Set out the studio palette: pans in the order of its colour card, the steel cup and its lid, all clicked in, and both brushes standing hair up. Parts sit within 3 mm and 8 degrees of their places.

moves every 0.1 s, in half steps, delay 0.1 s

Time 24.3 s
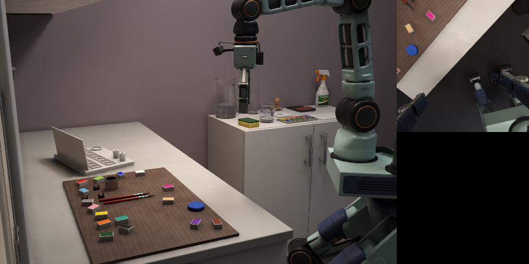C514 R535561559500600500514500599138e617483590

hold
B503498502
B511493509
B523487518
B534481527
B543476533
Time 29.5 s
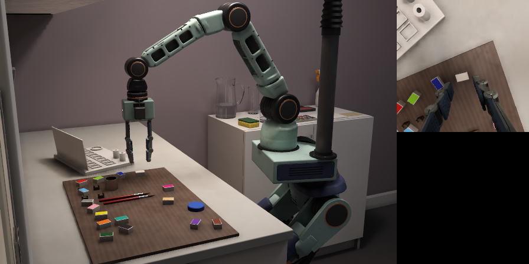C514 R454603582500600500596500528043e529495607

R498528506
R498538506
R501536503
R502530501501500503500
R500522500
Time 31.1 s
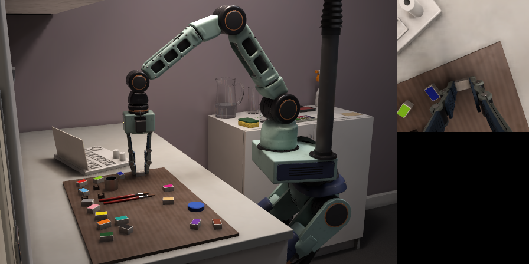C514 R454613583499600500596501528029e526498606

R497480501
R492464503
R475462513500494500500
R453470523500486500500
R427480532501478498500
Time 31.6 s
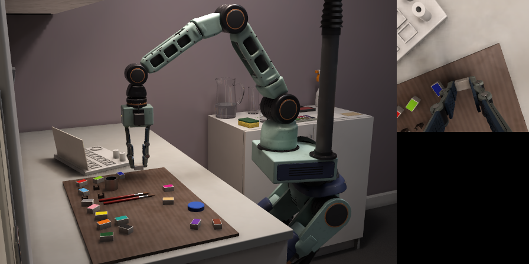C514 R450606585499600500595501531029e525498607

R406484540500470500500
R398492545500466500500
R397498547501464503500
R406502540501470503500
R426506531499478502500
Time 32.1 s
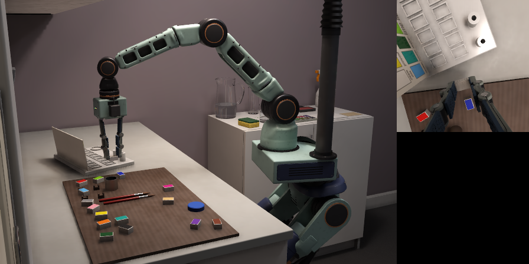C514 R427603595500600501584500555029e510509611

R448512523499488502500
R465518515501494503500
R482512505
hold
hold
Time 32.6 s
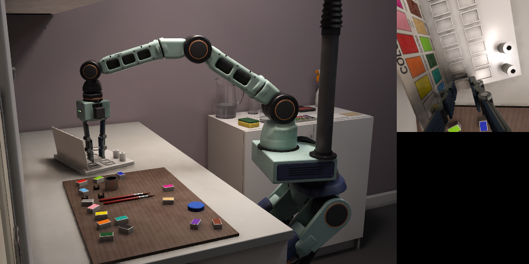C514 R414606600499600501577500564029e500521613

hold
R497502497
R493506495501500498500
R495512496
R499516497
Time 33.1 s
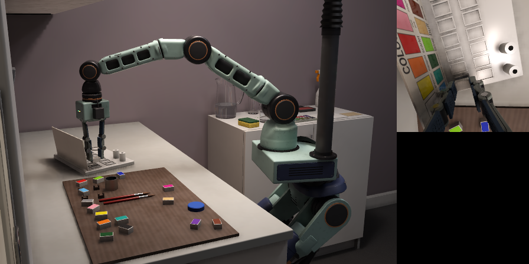C514 R413606600499600501577500564029e499522613

R500516500
R500516500
R500516500
R500516500
R500518500
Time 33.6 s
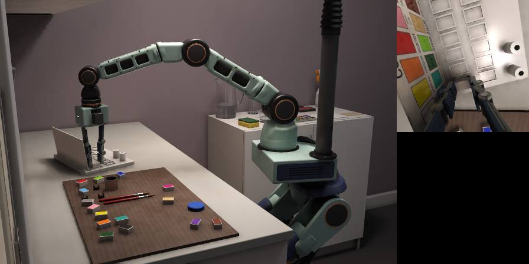C514 R413611600500600501577500564029e498523612

R502526501
R502534501
R502540501499500497500
hold
hold
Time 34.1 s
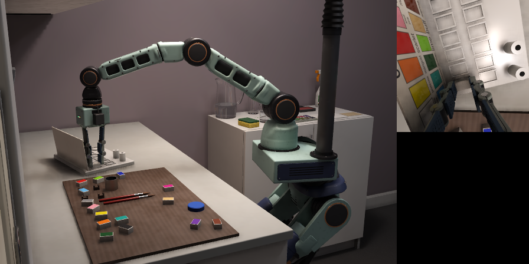C514 R413611600498600500577501564029e498523612

R500518500501500498500
R500500500500500500500
R500496500
hold
hold
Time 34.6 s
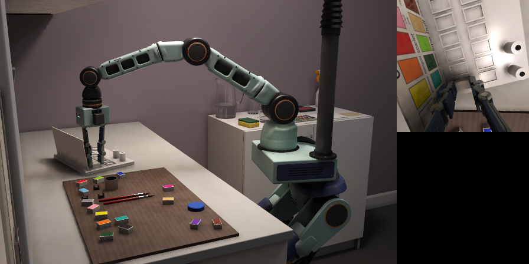C514 R413611600499600500577501564029e499522613

R500496500500500500510
R500496500500500500508
hold
hold
R501490498
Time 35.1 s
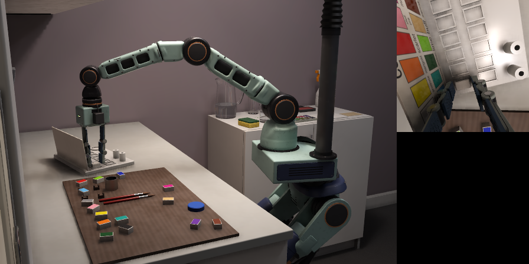C514 R413610600499600500577501564037e499522613

R503468499
R514456493499496502500
R531462485499490502500
R543478471498484504500
R549492458498480504500
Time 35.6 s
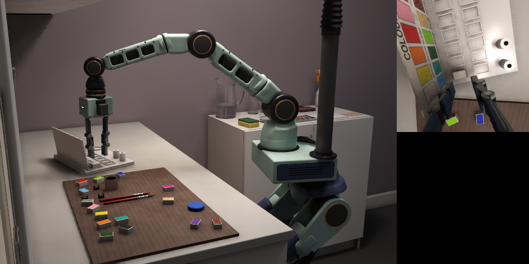C514 R419602596497600499572503569037e505514612

R547498437498474504500
R542502414498466506500
R535502395497460507500
R530500386498456510500
R525502382498452510500
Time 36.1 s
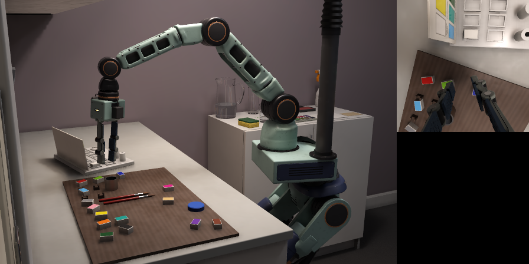C514 R429602576492600496549508587037e513507608

R523500381499450513500
R520502382499450513500
R522500379498448514500
R520502382500450515500
R524500380502450516500
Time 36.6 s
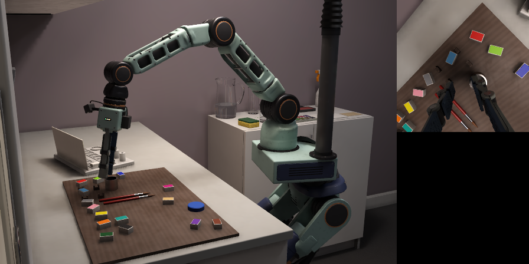C514 R435602543483598489502511599037e516507599

R524502380502452516500e499520462
R522502379502454516500
R521502381503456514500
R522502383504460515500
R521506391503466514500
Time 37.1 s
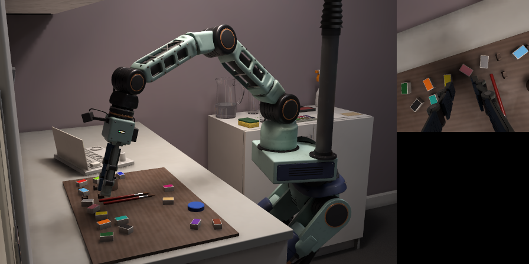C514 R441603511476596483459505591037e516514587

R518508408502474512500
R511512429501482507500
R508518451500490504500
R503518473499496502500
hold
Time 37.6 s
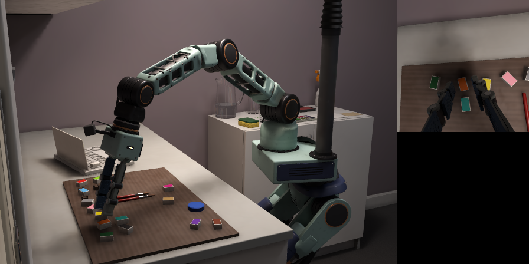C514 R445606490472594481442499582037e517525573

hold
hold
R500500500
R500502500500498500495
R500514500
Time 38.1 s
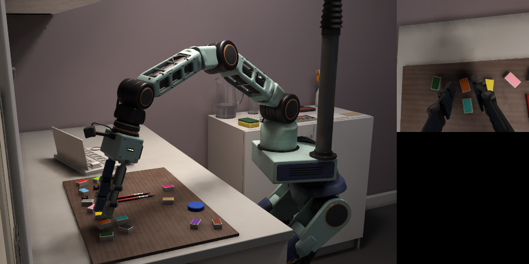C514 R445606490472594480442500582037e517525573

R497526501
R497530501
R497522501
R498512499
R500504500500498500500
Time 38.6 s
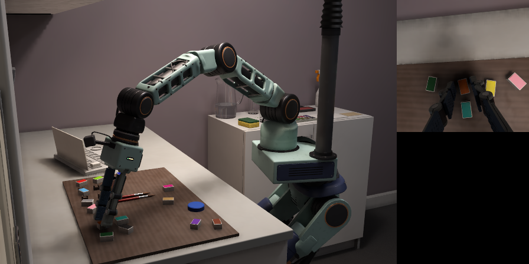C514 R445612490472594480442500581032e516527572

hold
hold
R500500500500500500477
hold
hold
hold
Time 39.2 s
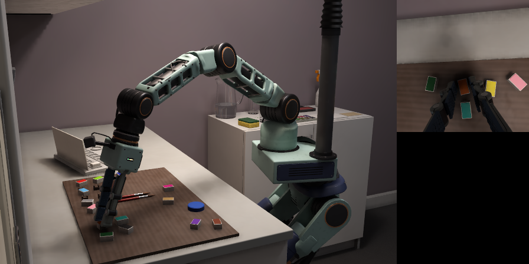C514 R445612490472594480441500581024e515527572

hold
hold
R500496500
R500476500
R500456504
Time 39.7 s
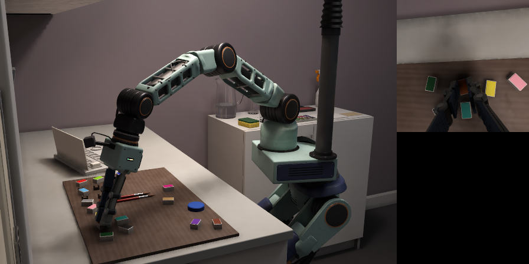C514 R445612490472594480441500581018e515527573

R497450523
R492458544
R487468571
R485478596
R481488614500498500500
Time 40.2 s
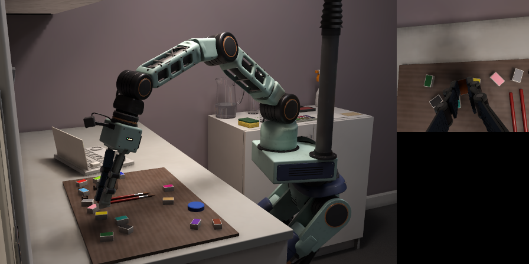C514 R443601499472594480441500581018e517518580

R478494621
R479498624501498498500
R479498624
R478498626503498499500
R478498626
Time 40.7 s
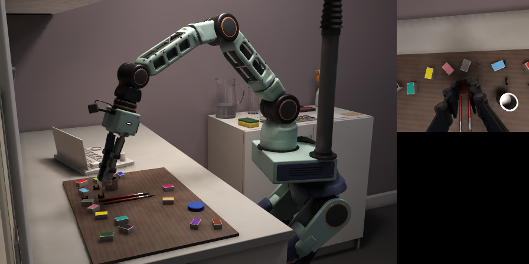C514 R438600532472594479440500580018e519504601

R479500624
R480498622500498500500
R478498626
R477498628501498498500
R474500620501498498500e497498562
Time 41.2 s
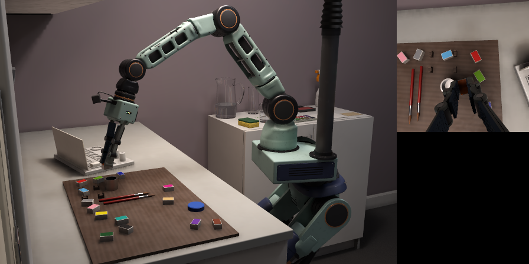C514 R432599566472594479438500579018e522498619

R467500621e493504560
R460500607502498501500
R450498596
R440500579
R435504565500500500500
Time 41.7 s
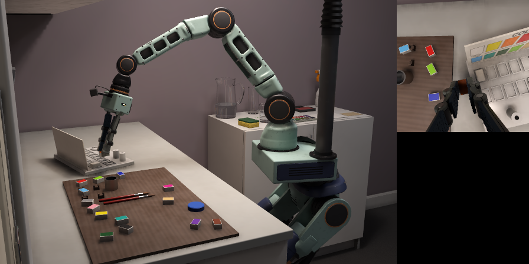C514 R422599596474594479436500577018e518501634

R432514556500498500500
R438526547
R454532535
R471530522
R487518510
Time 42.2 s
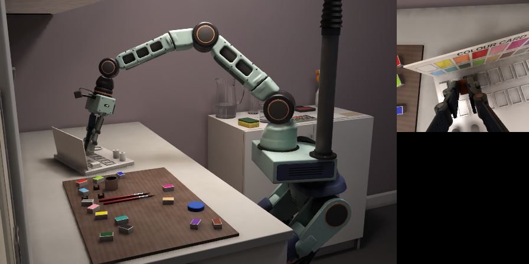C514 R405604611475594478436500576018e506513639

hold
hold
hold
R500510500
R500520500499500502500
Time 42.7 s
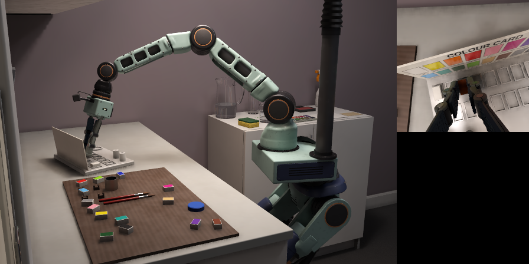C514 R404606612474594479436500577018e505515640

R501522498
R503516499
R502514501
R500516500
R500520500501500498500
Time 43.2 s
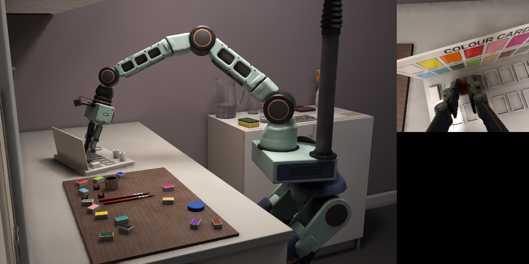C514 R404610612473594478436499577018e504515640

R500528500
R500536500
R500542500
hold
R500542500
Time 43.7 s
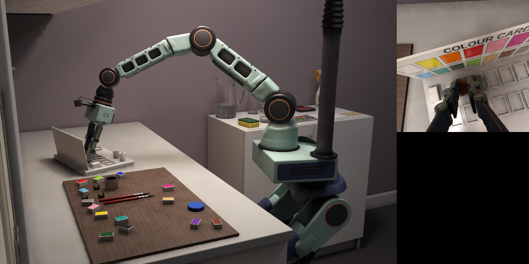C514 R404611612472593478436499577018e504516640

hold
hold
R500520500501500498500
R501500498500500500500
R501496498
hold
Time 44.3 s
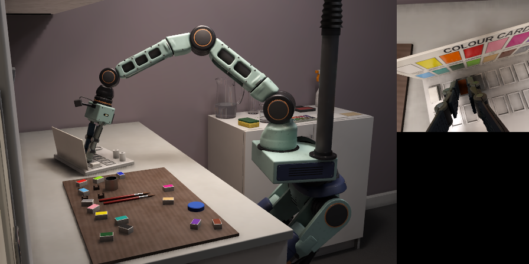C514 R404611612472593478436499577018e505515640

hold
R500496500499500502525
hold
hold
hold
hold
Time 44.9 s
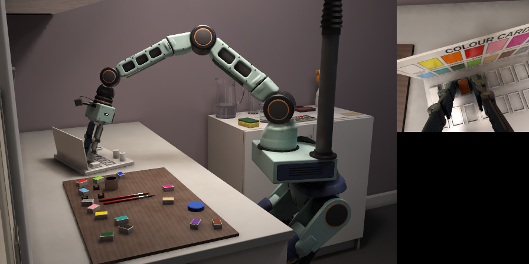C514 R404610612471593478436498577042e505515641

hold
R503490499
R503470497
R514458489501496498500
R533464475501492498500
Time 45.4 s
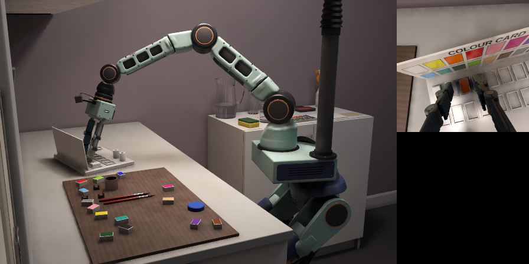C514 R404606612471593478436498577043e506513640

R553478458501486498500
R570488445501480498500
R573496433502476496500
R563500425502474496500
R553504414502472496500
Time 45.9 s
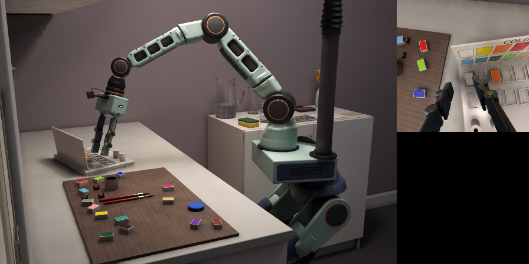C514 R422602595478594474422499563043e515503637

R541502406501470498500
R533502394499466497500
R525502387499464497500
R520502382496464498500
R519502380496462498500
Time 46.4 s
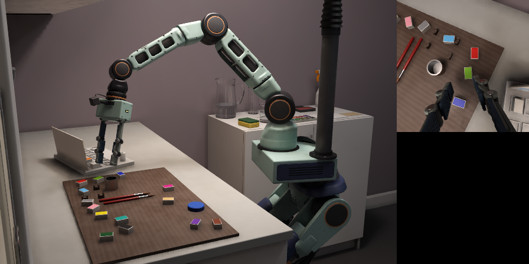C514 R430602570487594469408500538043e513505631

R516502383496462500500
R516502378496462500500
R516502383496464500500
R517502381493466501500
R517504381493468501500
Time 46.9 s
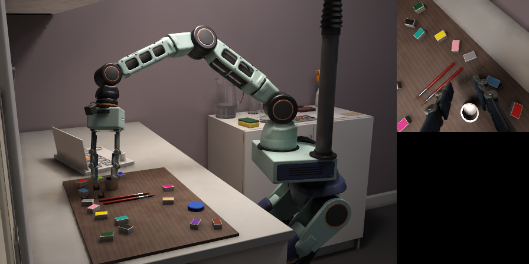C514 R435603537500593464400501504043e503516617

R517502381492470503500
R515506389492474503500
R514508408493480501500
R510512426496486500500
R507518449497494501500
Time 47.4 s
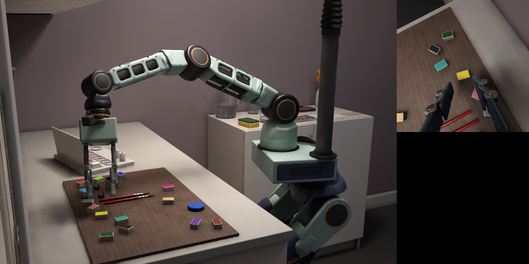C514 R440604508509591460402500479043e497531599

R503516473497498501500
R500508491
hold
hold
hold
R500512500
